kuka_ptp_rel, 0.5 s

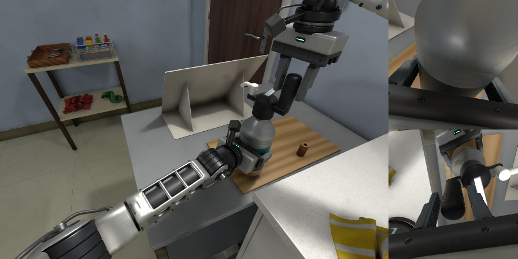R joints 105 62 -82 98 -80 109 -70, 427 -322 1112, 0 0 -100, 95 31 0, 46. L joints 46 -15 -72 59 -153 20 12, 470 -307 898, 43 -84 -34, -89 -46 0, 93. Torso joints 427. Base. Head -15 40. Camera 122 -22 1310, 74 -20 -64, -26 -97 0

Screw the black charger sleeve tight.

R: PTP_REL {A1 0.38, A2 0.13, A3 -0.73, A4 0.11, A5 0.15, A6 -0.45, A7 -13.74}
R: GRIP(11.1)
L: PTP_REL {A1 0.00, A2 -0.03, A3 -0.08, A4 -0.20, A5 0.10, A6 -0.18, A7 -0.05}
L: GRIP(83.2)
